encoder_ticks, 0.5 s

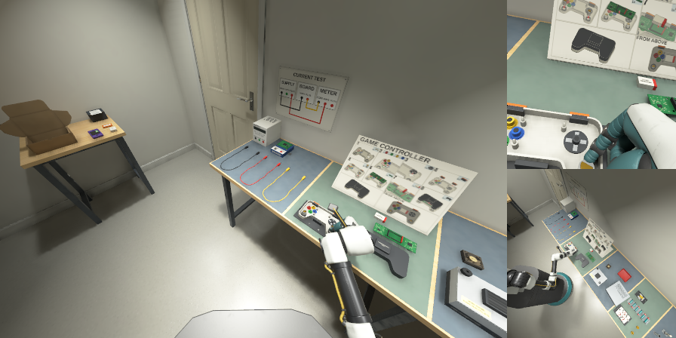R joints -5 13 112 -11 -70 73, 445 -335 56, 36 23 -91, 52 -85 -1, 3, tips 15 36 124, 15 61 125, 6 45 62, -10 43 55, -22 42 50. Torso joints 380. Base. Camera 84 -5 691, 76 -1 -65, -1 -100 0
1994,2201,3325,1927,1256,2883,3,15,36,124,15,61,125,6,45,62,-10,43,55,-22,42,50,380,0,0,2048

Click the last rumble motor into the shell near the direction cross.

1987,2202,3306,1925,1286,2893,0,19,68,108,22,30,109,6,45,62,-10,44,55,-21,41,51,380,0,0,2048
